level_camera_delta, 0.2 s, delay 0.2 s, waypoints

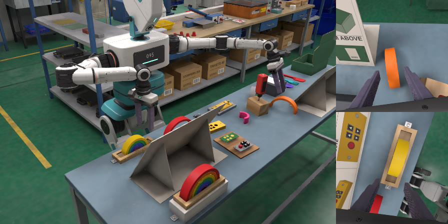R -106 746 1171, 1 100 -1, -77 1 63, 62. L 645 740 1538, 32 91 -24, -60 0 -80, 62. Base. Camera 865, 0 50 87, 100 0 0

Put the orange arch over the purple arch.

R500500499500500500500 L500509501500501500500 B500500500
